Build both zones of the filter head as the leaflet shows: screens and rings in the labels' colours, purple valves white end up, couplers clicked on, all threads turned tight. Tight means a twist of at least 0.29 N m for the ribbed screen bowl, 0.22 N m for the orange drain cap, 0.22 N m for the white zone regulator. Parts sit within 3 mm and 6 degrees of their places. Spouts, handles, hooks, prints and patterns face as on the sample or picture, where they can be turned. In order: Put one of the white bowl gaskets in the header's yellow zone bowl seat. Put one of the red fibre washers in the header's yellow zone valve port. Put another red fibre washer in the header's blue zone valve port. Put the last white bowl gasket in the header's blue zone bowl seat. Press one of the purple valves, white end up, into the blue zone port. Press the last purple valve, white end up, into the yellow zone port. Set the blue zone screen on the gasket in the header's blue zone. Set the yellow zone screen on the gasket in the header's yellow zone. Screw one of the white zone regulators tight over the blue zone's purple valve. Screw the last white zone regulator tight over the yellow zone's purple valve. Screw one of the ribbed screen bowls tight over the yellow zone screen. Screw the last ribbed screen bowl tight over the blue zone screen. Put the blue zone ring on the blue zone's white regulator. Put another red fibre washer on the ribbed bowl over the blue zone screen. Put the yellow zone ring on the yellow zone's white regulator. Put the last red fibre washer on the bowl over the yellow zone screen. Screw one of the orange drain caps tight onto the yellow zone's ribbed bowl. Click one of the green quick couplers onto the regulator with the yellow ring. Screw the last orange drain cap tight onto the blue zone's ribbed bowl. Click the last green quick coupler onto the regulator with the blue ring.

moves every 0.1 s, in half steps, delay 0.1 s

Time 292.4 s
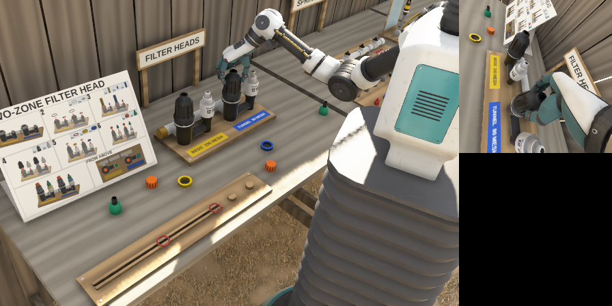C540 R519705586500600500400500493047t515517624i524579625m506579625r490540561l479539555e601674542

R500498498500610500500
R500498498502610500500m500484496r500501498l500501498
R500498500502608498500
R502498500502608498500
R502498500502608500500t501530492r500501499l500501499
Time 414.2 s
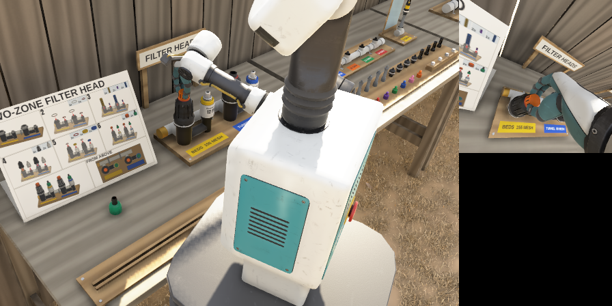C540 R481696548499600499464501593025t518529624i525568625m506571625r490541559l479540553e552669478

R509494502501608496500t498524491m500488496r500501498l500501499
R508494500501606496500
R510494500501606496500
R512494497499604496500t502526491i498490497r499501499l500501499
R513494495499590496500
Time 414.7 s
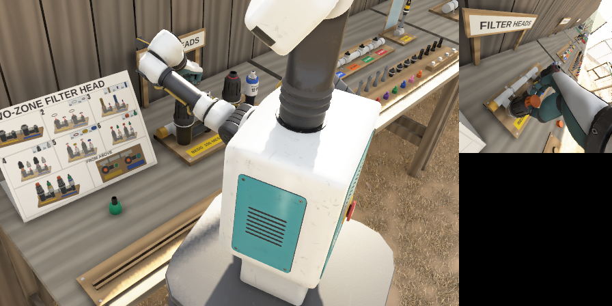C540 R480696549498600500556501583025t512527624i525565624m507570625r490542556l478541551e521668471

R512494491499560496500t509526491i497492498
R510494491501532496500t512526491
R510494491500520498500t514527491
R510494491500518498500
R510494491498518498500t516526491i497491497
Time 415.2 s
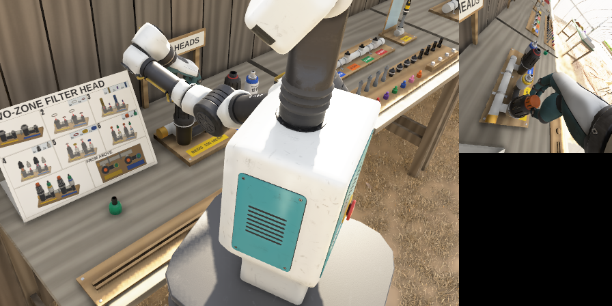C540 R480696550499600501588501548025t507528623i525565625m507570625r490543556l478542551e508658473

R510494491498518498500
R510494491500520498500t517527491
R503494495500496500500
Rt519527490
hold
